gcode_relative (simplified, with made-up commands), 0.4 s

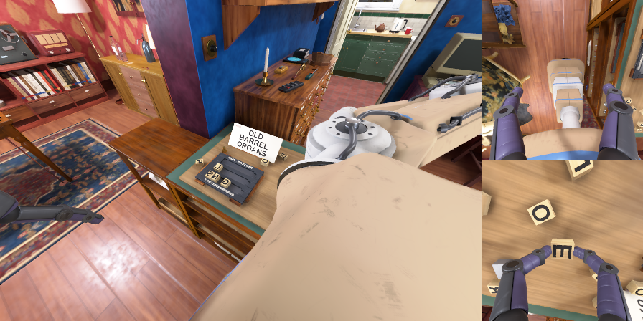R 26 -553 63, 0 -1 -100, 96 27 0, 31, tips 0 -25 145, 0 23 146. L 345 30 339, 0 0 -100, 0 -100 0, 126, tips 0 75 146, 0 -74 147. Base. Head -58 45. Camera 59 -73 610, 37 -60 -71, -85 -53 0

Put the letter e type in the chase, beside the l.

T1 G91 G1 X67.6 Y16.5 Z20.7 A-0.1 B-0.1 C13.5 S15.9
T2 G91 G1 X0.1 Y0.0 Z0.0
